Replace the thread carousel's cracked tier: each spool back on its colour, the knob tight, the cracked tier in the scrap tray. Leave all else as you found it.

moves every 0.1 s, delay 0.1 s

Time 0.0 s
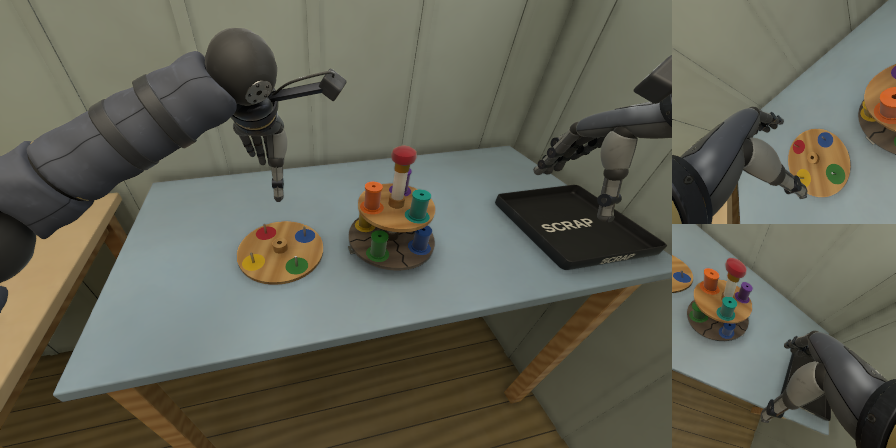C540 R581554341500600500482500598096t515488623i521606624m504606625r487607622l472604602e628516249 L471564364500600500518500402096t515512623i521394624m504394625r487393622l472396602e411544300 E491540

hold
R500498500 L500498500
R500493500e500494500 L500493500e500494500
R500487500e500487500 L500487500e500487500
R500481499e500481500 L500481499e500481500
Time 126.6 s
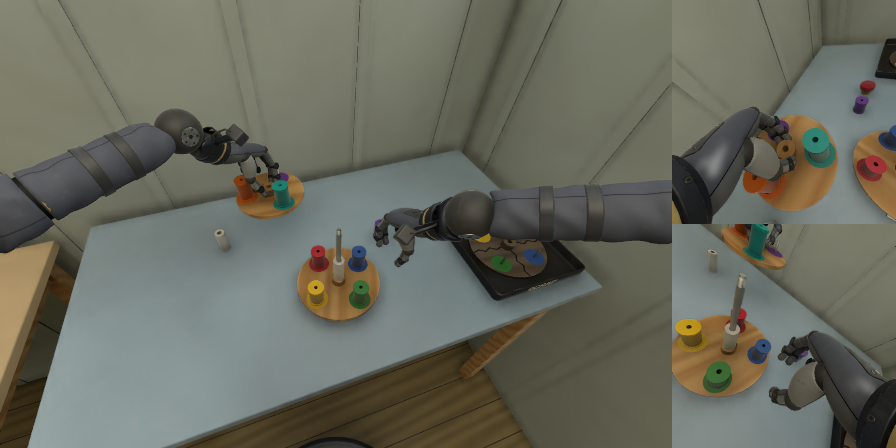C548 R534626347493600497454500589045t515517624i524576626m506577625r490540566l479539560e613544294 L460599378529595489464500407023t515472624i523435625m506434625r490458556l478458551e389558297 E500548

R532508499504498491500 L525465476
R519505499503499494500 L534477468500499500500
R508502500 L537485464
L538489463500499500500
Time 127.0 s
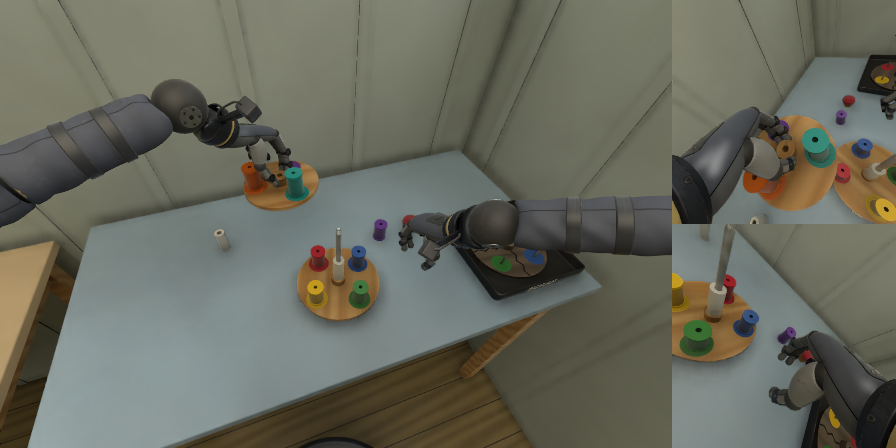C548 R541628347500600501452500588045t515517624i524576626m506577625r490540566l479539560e617545291 L474590365529595490465500406023t515472624i523435625m506434625r490457556l478458551e388553297 E500548

L538490463499498500500
L539489463
L539489463500499500500
L536495465500499500500e516494512
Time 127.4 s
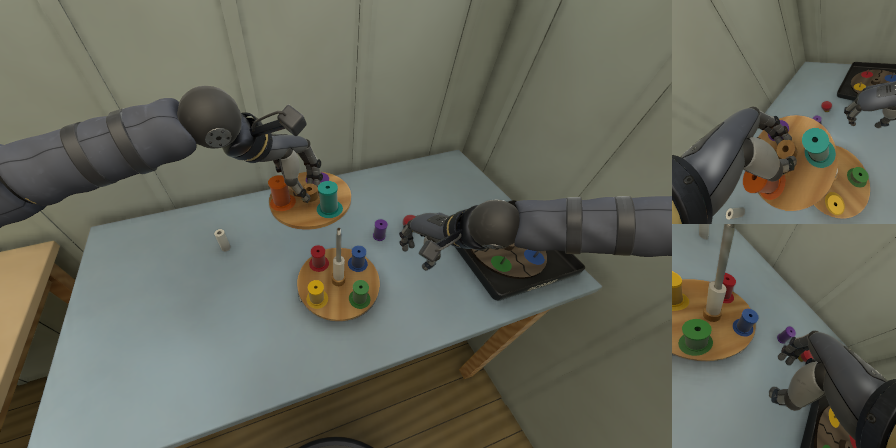C548 R541628347500600500452500588045t515517624i524576626m506577625r490540566l479539560e617545291 L489586351529595490467500405023t515472624i523435625m506434625r490457556l478458551e392551301 E500548

L531505470e516499511
L521512479499499499500e513503508
R500500500 L510514490
L502510497
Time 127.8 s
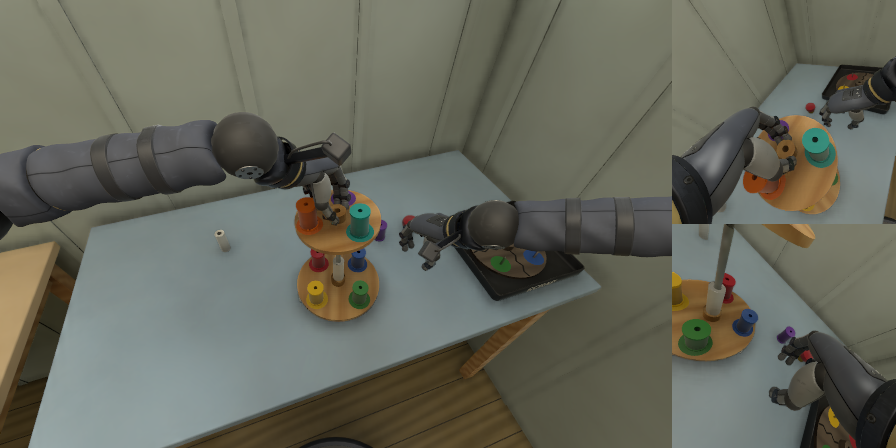C548 R541627347500600500453500588045t515517624i524576626m506577625r490540566l479539560e617545291 L499591342530595490469500405023t515472624i523435625m506434625r490457556l478458551e397551304 E500548

hold
hold
hold
L500500500500500501500
L500501500501499502500
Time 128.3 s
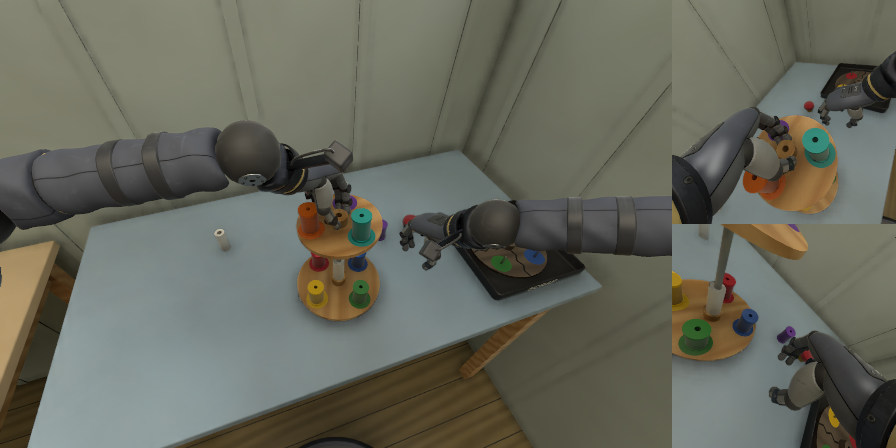C548 R541627347500600501453500588045t515517624i524576626m506577625r490540566l479539560e617545291 L499591342530595490469500405023t515472624i523435625m506434625r490457556l478458551e397552304 E500548

L501502500502499504500
L501503499502499503500
L501504499
L500505499t501479493i499509498
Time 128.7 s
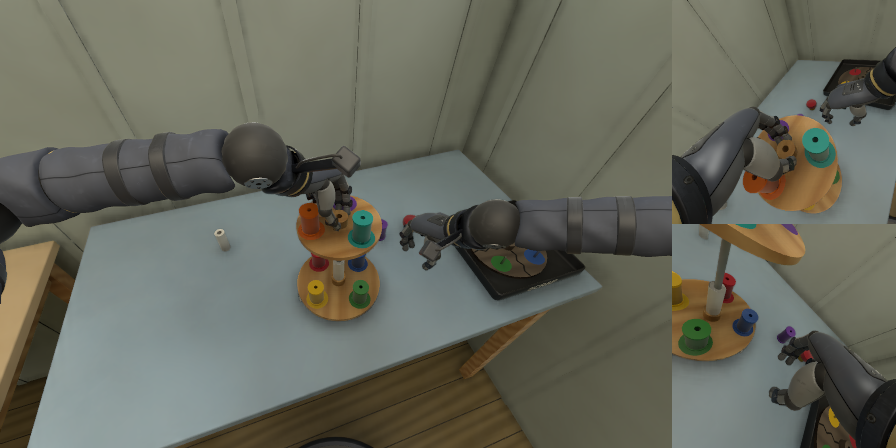C548 R541627347500600501453500588045t515517624i524576626m506577625r490540566l479539560e617545290 L499593342526596493470501405023t515472624i523435625m506434625r490457556l478458551e399552305 E500548

L500505500
L500505500
L500505500
L500504500
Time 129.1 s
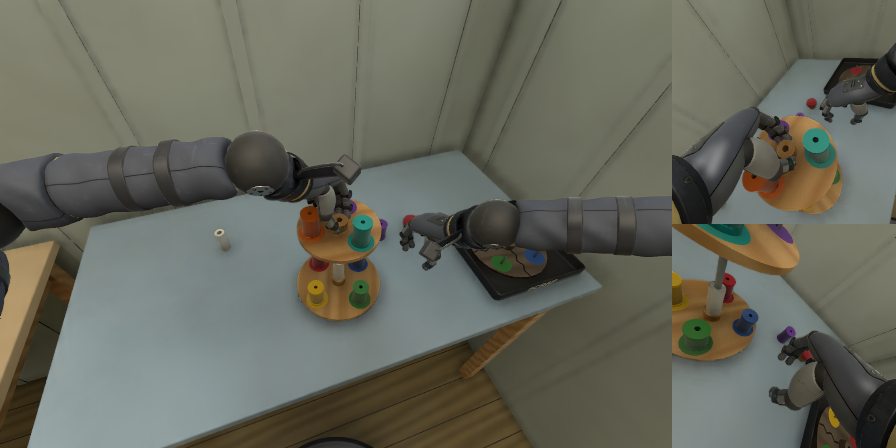C548 R541627347500600500453500588045t515517624i524576626m506577625r490540566l479539560e617545290 L499595342526596493470501405023t515472624i523435625m506434625r490457556l478458551e399553305 E500548

L500504500
hold
hold
hold
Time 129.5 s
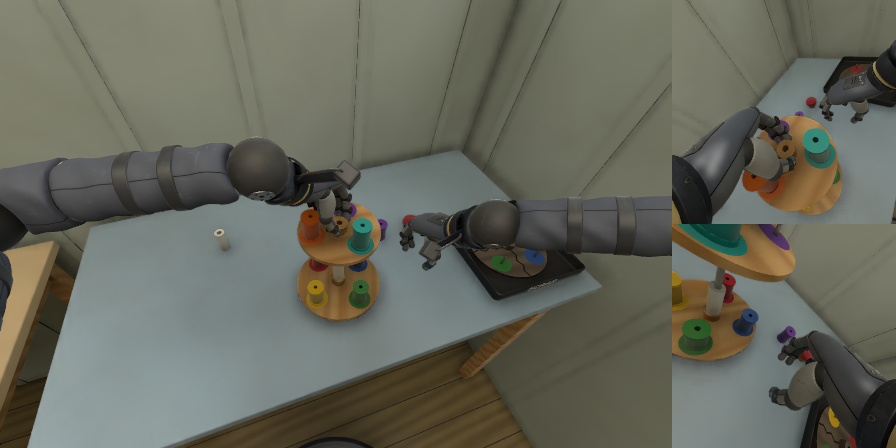C548 R541627347500600500453500588045t515517624i524576626m506577625r490540566l479539560e617545290 L499596342526596493470501405023t515472624i523435625m506434625r490457556l478458551e399554305 E500548

L500510499
L500522499
L499533500
L499537500
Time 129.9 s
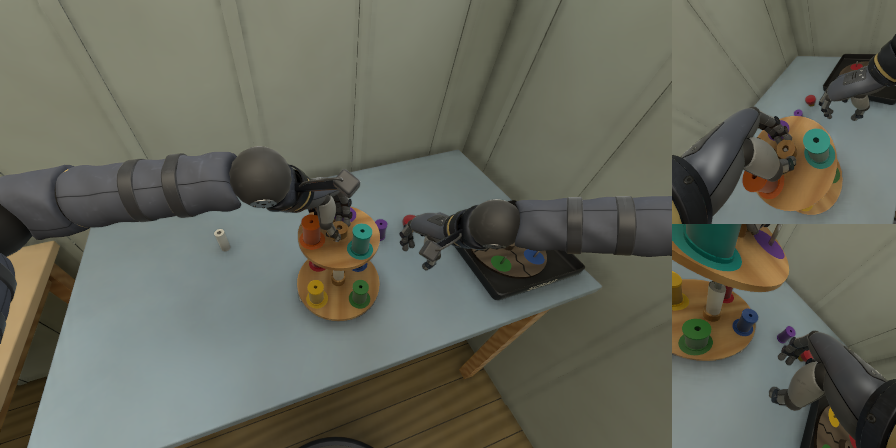C548 R541627347500600501453500588045t515517624i524576626m506577625r490540566l479539560e617545291 L499603342526596492470501405023t515472624i523435625m506434625r490457556l478458551e399559305 E500548

L500536500e501518497
L500531499e502513498
L500521499e501510498
L500512500
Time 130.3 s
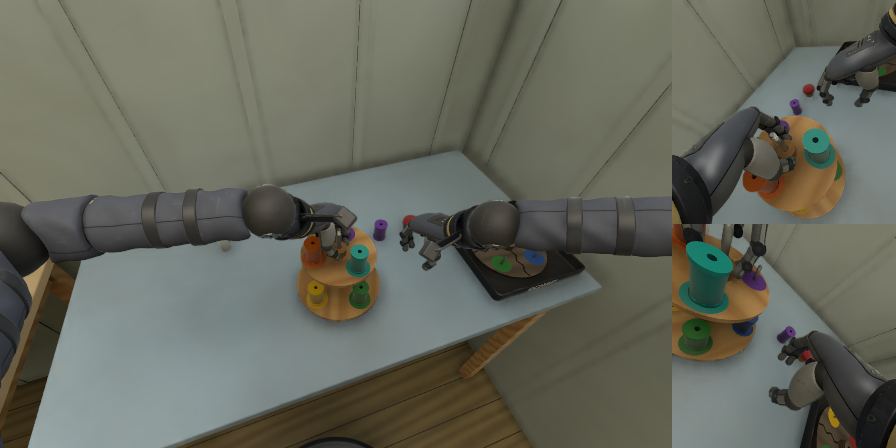C548 R541628347500600501453500588045t515517624i524576626m506577625r490540566l479539560e617545290 L499617342526596492470501405023t515472624i523435625m506434625r490457556l478458551e399566303 E500548

L500505500
hold
hold
Lt501489497i500505498m500506498
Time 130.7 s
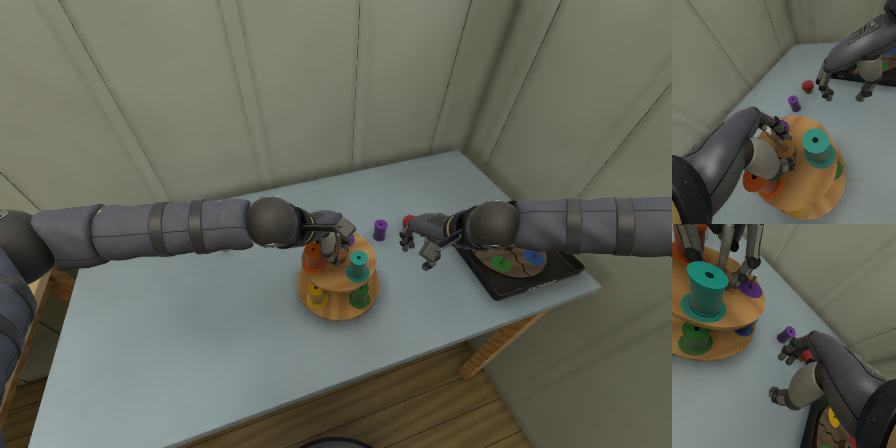C548 R541628347500600501453500588045t515517624i524576626m506577625r490540566l479539560e617545291 L499620342526596493470501405023t515472624i524435625m506434625r490457556l478458551e400567303 E500548

Lt500501500i500501500m500501500
Lt500501500i500498500m500498500
Lt500502500i499497500m500497500
Lt500503500i500496500m500496500
Lt500506500i500493500m500494500r500501502l500501501
Lt500505500m500496500r500503503l501503503
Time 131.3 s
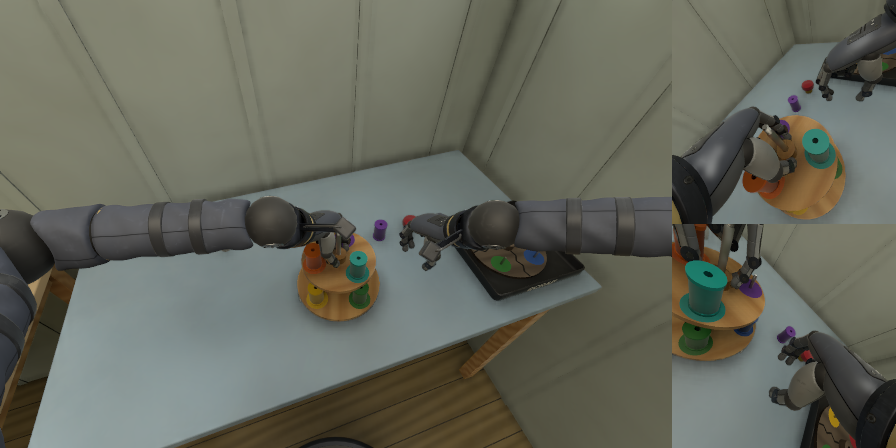C548 R541628347500600501453500588045t515517624i524576626m506577625r490540566l479539560e617545291 L499620342526596493470501405031t515476624i524431625m506430626r490457556l478458551e400567303 E500548

Lt500503500r500502506l500501504
Li500499500r500501504l500501503
Lr500500503l500499504
R498500504 L500494500r500500502l501501504
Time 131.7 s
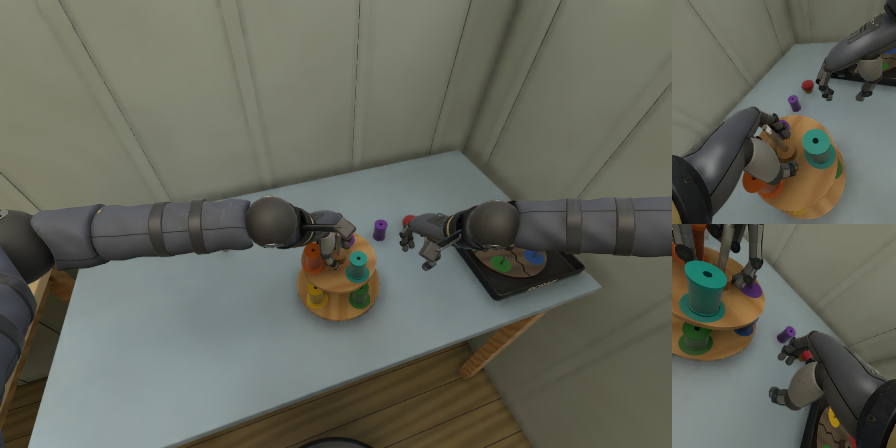C548 R541628347500600501452500588045t515517624i524576626m506577625r490540566l479539560e617545291 L499620342526596493470501405039t515480624i524427625m506426626r490460562l478460556e400567303 E500548

R494500513500499500500 L500484500r500500502l501501504
R489501524 L500470500r500500502
R485501535500498500500 L499458501r500500502
R482502541e469495528 L495455503500500501500r500500502e497472503
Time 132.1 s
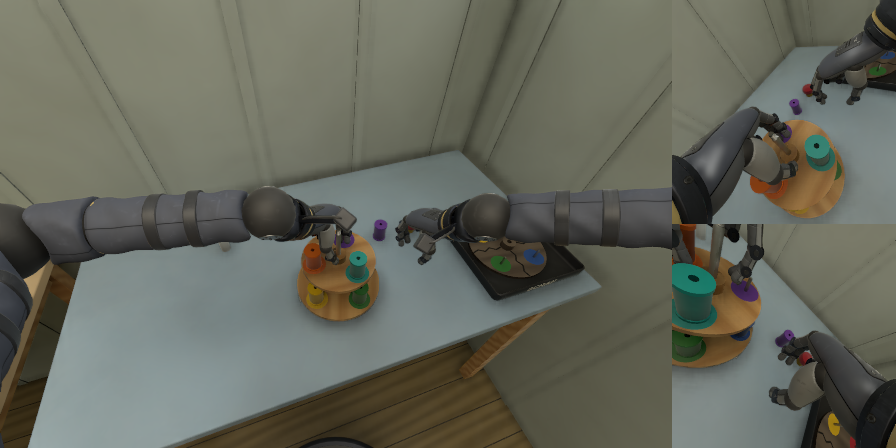C548 R538628355500600500451500587045t515517624i524576626m506577625r490540566l479539560e610544297 L499611342526596493470501405039t515480624i524427625m506426626r490460564l479461559e399561304 E500548

R481501544500498500500 L487462505e491473498
R481502544500498500500 L475478509500500503500
R481505542500498500500 L464498514501500504500
R484510534 L457512517501501504500
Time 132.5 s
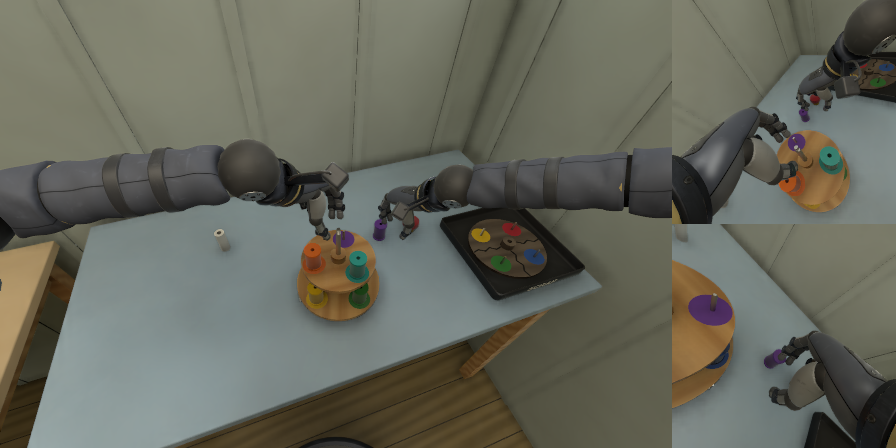C548 R530629373500600499449501586045t515517624i524576626m506577625r490540566l479539560e595543308 L491597345523597493470500405039t515480624i524427625m506426626r491460566l479461559e393553301 E500548

R491514521501499500500 L455519518501501504500
R497514509 L456520517502500505500
R500507503 L457519516502500505500e481500482
L457519516502500505500
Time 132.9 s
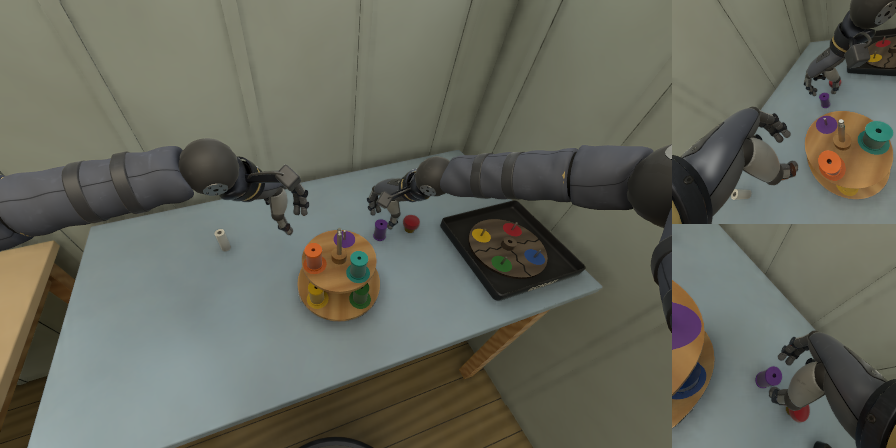C548 R526634381500600500447500585045t515517624i524576626m506577625r490540566l479539560e590548311 L472605352517598495469500405039t515480624i524427625m506426626r491460566l479461559e384555292 E500548

L456519518502500505500
L455521518501500505500
L455520518501500505500
L456520517502500505500
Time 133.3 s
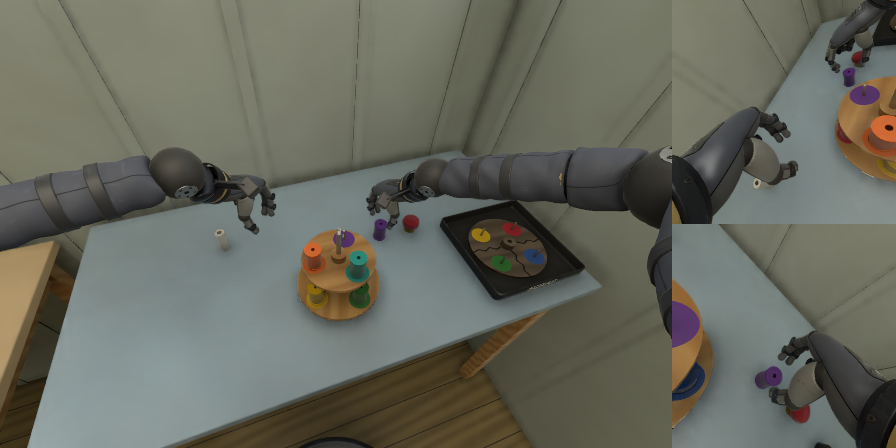C548 R526634381500600500447500585045t515517624i524576626m506577625r490540566l479539560e590548311 L453614360510599497469500405039t515480624i524427625m506426626r491460566l479461559e378556286 E500548

L456520517502500505500
L457520516501500504500e494500492
L458522516501500504500
L466523514502500504500
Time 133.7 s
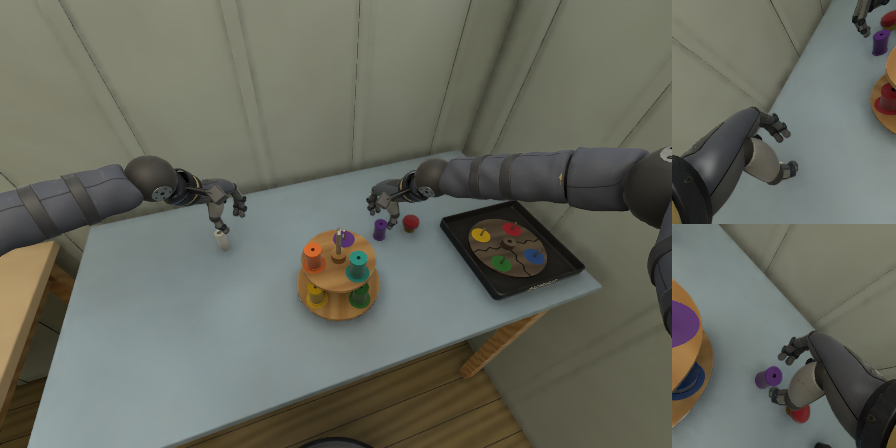C548 R526634381500600500448500585045t515517624i524576626m506577625r490540566l479539560e590548311 L431624368502600499469500405039t515480624i524427625m506426626r491460566l479461559e375557283 E500548

L479524508
L490517504
L497508501500500501500
hold
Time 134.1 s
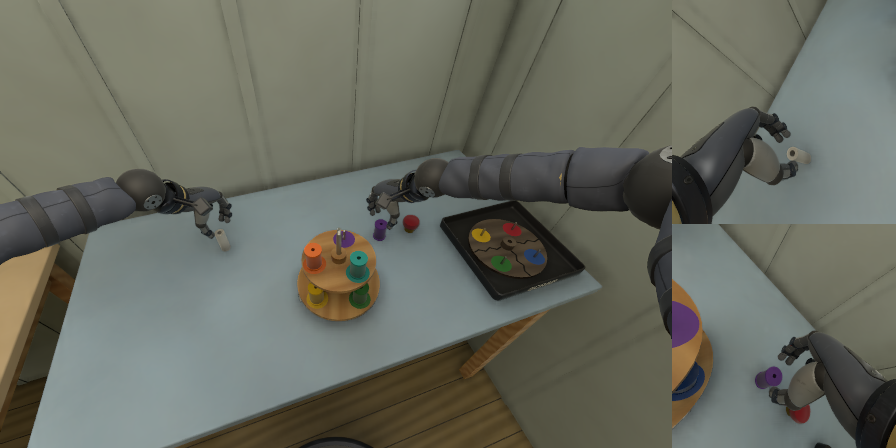C548 R526634381500600500448500585045t515517624i524576626m506577625r490540566l479539560e590548311 L425631370500600500469500405039t515480624i524427625m506426626r491460566l479461559e376560282 E500548

hold
hold
hold
R500508500 L499508500
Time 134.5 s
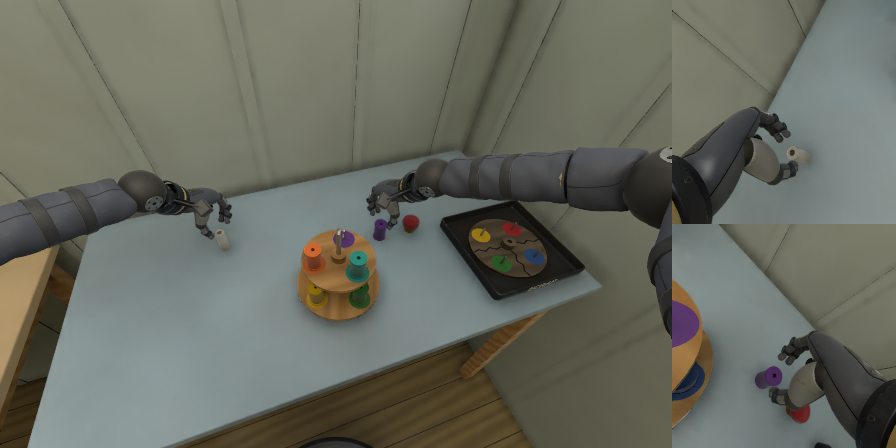C548 R526634381500600500448500585045t515517624i524576626m506577625r490540566l479539560e590548311 L425631370500600500469500405039t515480624i524427625m506426626r491460566l479461559e376560282 E500548

R501516499 L498516500
R501521499e495510502 L498521500
R501519501 L499519500
R500512500 L500512500
